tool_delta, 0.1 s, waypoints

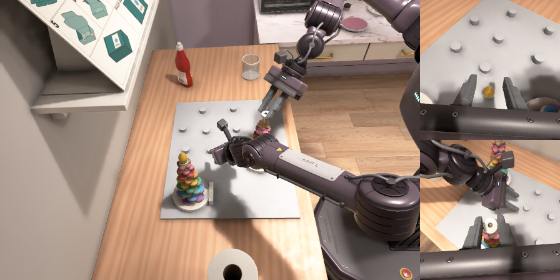R 119 613 603, -55 71 -43, -62 0 79, 23. L -22 773 598, -33 71 62, 88 0 47, 42. Camera 856, -6 77 64, 100 7 0

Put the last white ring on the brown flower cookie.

R504499505500501501495 L500500500501500500500
